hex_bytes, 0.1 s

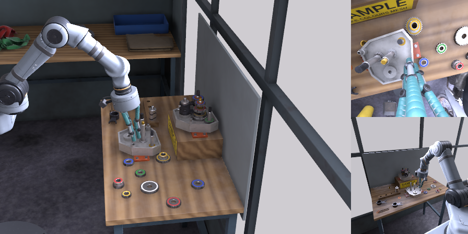R -137 931 1484, 19 98 1, 62 -11 -78, 11. Base. Camera 1020, 1 49 87, 100 -2 0

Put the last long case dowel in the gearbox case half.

7F97FD81B7CE8267FCF0E800800800
